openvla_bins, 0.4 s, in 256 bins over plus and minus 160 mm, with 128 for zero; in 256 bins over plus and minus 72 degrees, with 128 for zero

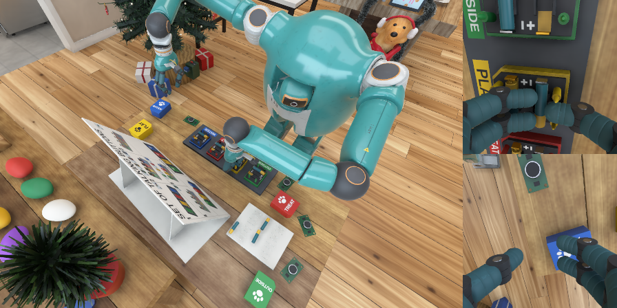R -238 -269 889, -3 58 81, -71 56 -43, 32, tips 0 -25 145, 12 24 147, -12 25 147. L 13 31 807, 0 40 91, -62 72 -32, 6, tips 0 13 129, 12 -10 131, -12 -10 130. Base. Camera 711, 4 -58 -82

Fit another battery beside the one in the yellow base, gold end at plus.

128 128 128 128 128 128 65 128 128 128 128 128 128 128 128 128 122 130 120 116 129 127 26 128 129 128 128 126 128 128 127 128 128 128 128
